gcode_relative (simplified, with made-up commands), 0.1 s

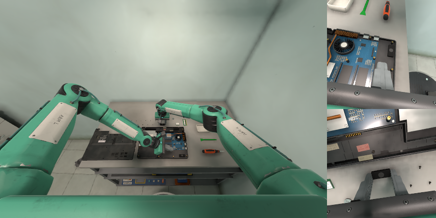R 685 9 15, 0 0 -100, 0 100 0, 39. L 443 -49 62, 1 -75 -66, -100 0 0, 0. Base. Head 0 46. Camera 137 1 758, 69 0 -72, 0 -100 0

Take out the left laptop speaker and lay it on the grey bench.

T1 G91 G1 X0.0 Y0.0 Z0.0 A0.0 B0.0 C0.0 S50.8
